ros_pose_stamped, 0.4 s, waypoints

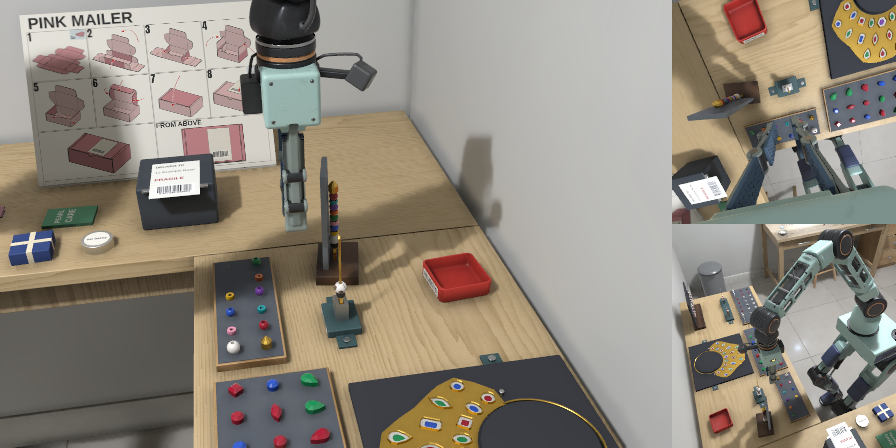R 549 87 166, -1 0 -100, -12 -99 0, 26. Base. Camera 404 -637 594, 22 82 -52, 96 -27 -2
pose: {position: {x: 0.5486, y: 0.0874, z: 0.1663}, orientation: {x: 0.998, y: -0.058, z: -0.004, w: 0.000}}
gripper: {position: 0.0261}
base: {forward: 0.0000, left: 0.0000, turn_left: 0.000}

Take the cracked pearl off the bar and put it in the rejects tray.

pose: {position: {x: 0.5957, y: 0.0587, z: 0.1487}, orientation: {x: 0.998, y: -0.058, z: -0.003, w: 0.001}}
base: {forward: -0.0002, left: 0.0002, turn_left: 0.000}
